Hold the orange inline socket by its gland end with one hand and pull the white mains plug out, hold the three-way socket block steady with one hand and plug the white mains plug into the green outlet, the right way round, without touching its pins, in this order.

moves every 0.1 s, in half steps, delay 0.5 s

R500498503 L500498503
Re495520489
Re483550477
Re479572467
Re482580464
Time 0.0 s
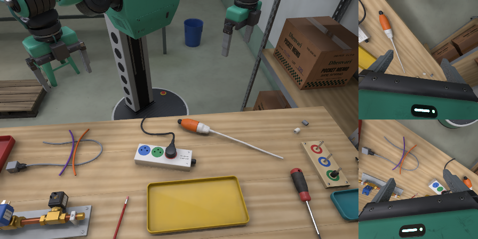C548 R424595375501600500570499572110e346527426 L546591410500600500570500571110e575549498

Re486580466
Re492574469
Re498572469
R500500506e499572470
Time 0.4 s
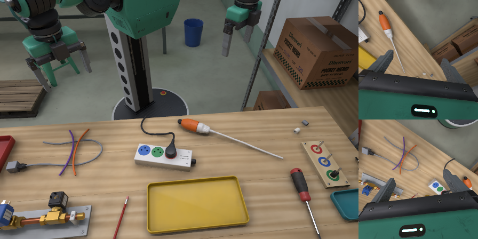C548 R424595375501600500570499572110e345531424 L546591410500600500570500571110e575549498

Re503566472
Re505556476
Re509548478
Re509542480
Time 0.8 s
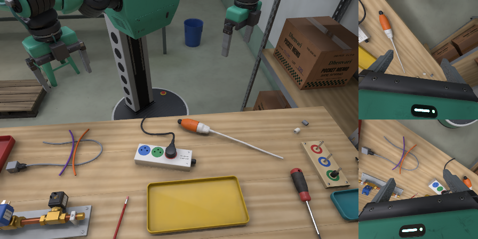C548 R424595375501600500570499572110e341547418 L546591410500600500570500571110e575549498

Re509536483
Re509528486
Re507526487
Re507524487
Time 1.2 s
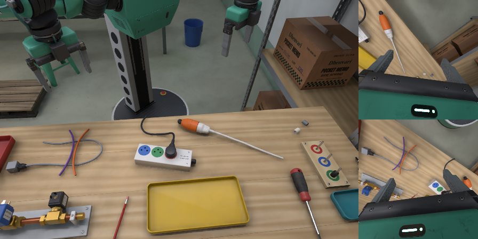C548 R424595375501600500570499572110e341560413 L546591410500600500570500571110e575549498

Re507524487
hold
Re506518489
hold
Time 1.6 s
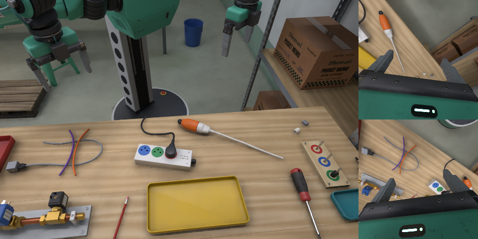C548 R424595375501600500570500572110e342567411 L546591410500600500570500571110e575550498

R500496503500500500500e506514489
R500498503e504514490
Re504512490
hold
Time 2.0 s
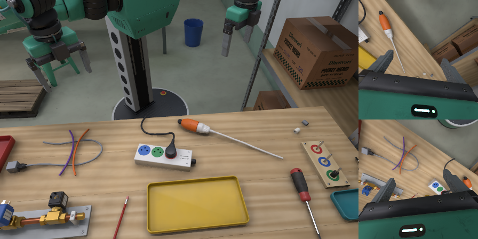C548 R424595375501600500570500572110e343571409 L546591410500600500570500571110e575549498

Re506510494 Le497500497
hold
Re504510493
hold
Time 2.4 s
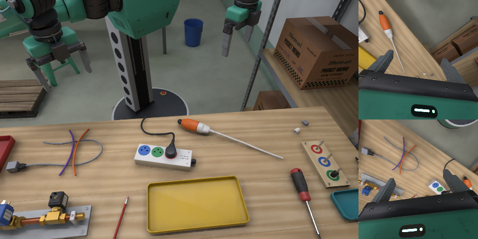C548 R424595375501600500570499572110e344574408 L546591410500600500570500571110e575549498

Re507512493 Le497504494
hold
hold
Re506512494 Le499502499
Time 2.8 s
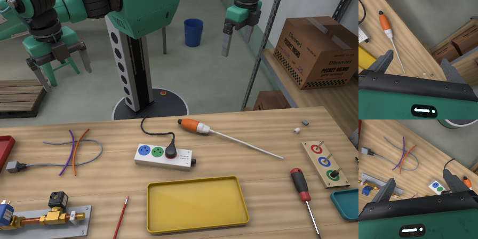C548 R424595375501600500570500572110e344576407 L546591410500600500570500571110e575549498

hold
R500498503500500500460 L500498503500500500460
R514504506501500501460 L491504503500500500460
R535508505501500501460 L479512501497498500460
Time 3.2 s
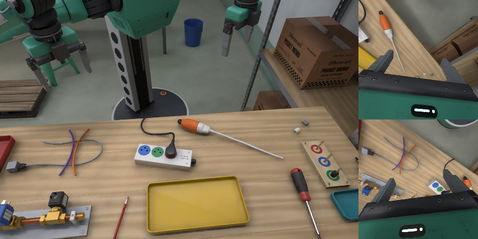C548 R424595375501600500570500572110e345577407 L546590410500600500570500571110e575549498

R562514504501498504470 L463524502493496498460
R583522506501494507500 L453534506492492497460
R596528507503492511500e573446443 L445538512489490497477
R599528507505492514500e589440439 L443538516486488497500
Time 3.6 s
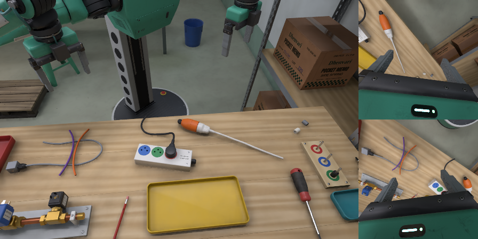C548 R424595375500600500570499572089e345579406 L546591410500600500570500571100e575549498

R596528507507492516500e597442442 L443538519483488497500
R595530509508490514500e606446448 L444540520483488497500
R596532507508490514500e610456452 L445540517486488497500
R596532507508490514500e617466457 L443542513486488497500
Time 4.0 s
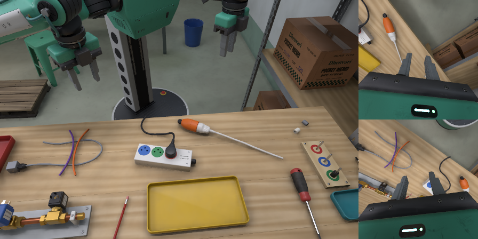C548 R438599376496600502568501574048e353574399 L537596410501600496568502574026e575551497

R596534507508492514500e622476463 L445546506484486498500
R595534509507492513500e622480471 L446548499483486500500
R595534509507490513500 L454550489483488500500
R593534507508490514500 L457548481483488500500
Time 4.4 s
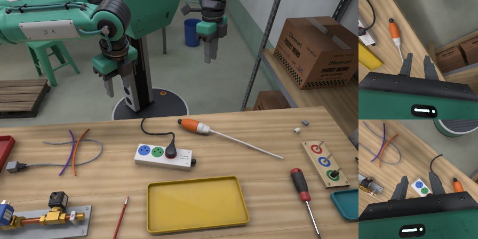C548 R458606376484599507562504578048e372562387 L526605414505599485561509579026e577553498

R593538507510490516500 L461550471483488500500
R592540509511490514500 L467550463483488500500
R589542509511490514500 L474550459483488500500
R588544507510490516500 L477548456483488500500
